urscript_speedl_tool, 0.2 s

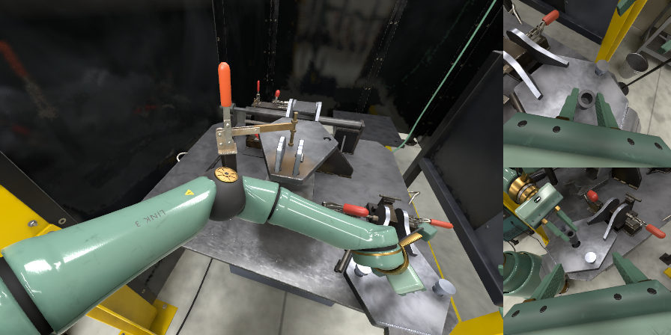R 491 418 117, -53 68 50, 69 0 73, 90. L 364 482 175, 69 72 4, 5 0 -100, 31. Base. Head 17 41. Camera 564, 0 66 75, 100 0 0

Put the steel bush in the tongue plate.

speedl(in_tool([0.000, 0.000, 0.000, 0.00, 0.00, 0.00]), a=5) # right
rq_move(46) # right
speedl(in_tool([-0.005, 0.001, 0.003, 0.00, 0.00, 0.00]), a=5) # left
rq_move(255) # left
set_base([0.000, 0.000, 0.00])
set_head([0.00, 0.00])
